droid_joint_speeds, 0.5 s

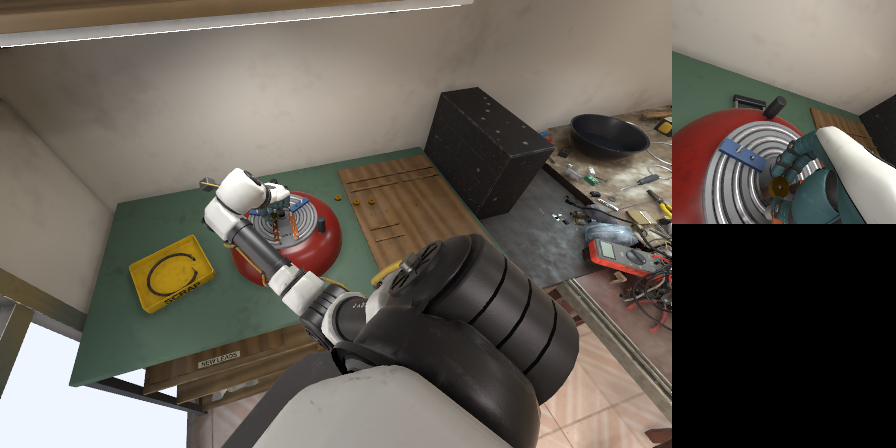R joints 21 4 89 -30 -92 60, 500 -347 141, 0 1 -100, 40 -92 0, 18, tips 10 29 123, 25 61 125, 5 63 125, -10 43 56, -22 42 51. Torso joints 455. Base. Head -51 51. Camera 41 -62 732, 40 -49 -78, -78 -63 0

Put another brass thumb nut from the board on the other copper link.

[0.00, -0.01, 0.00, -0.01, -0.01, 0.00, 0.66, 0.008, -0.012, 0.003, -0.002, 0.018, 0.003, 0.001, 0.012, 0.000, 0.000, -0.006, 0.010, 0.000, -0.004, 0.008, 0.000, 0.000, 0.000, 0.000, 0.00, 0.00]
